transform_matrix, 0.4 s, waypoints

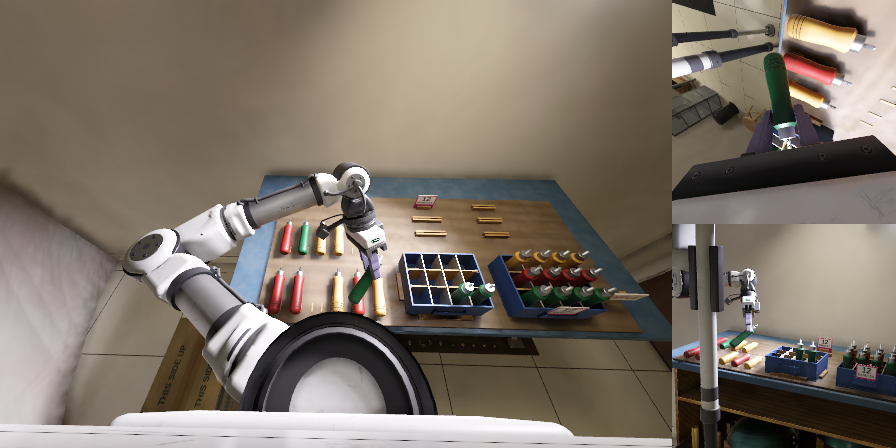R 500 -80 944, -44 -26 -86, 78 36 -51, 30. Base. Camera 245 1 1451, 61 1 -79, 2 -100 0
matrix: -0.445 0.781 -0.439 0.500 0.895 0.364 -0.259 -0.080 -0.042 -0.508 -0.860 0.944; gripper: 0.030
base: 0.000 0.000 0.000

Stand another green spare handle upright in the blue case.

matrix: 0.036 0.891 -0.453 0.484 0.860 -0.258 -0.440 -0.169 -0.509 -0.373 -0.776 0.976; gripper: 0.017
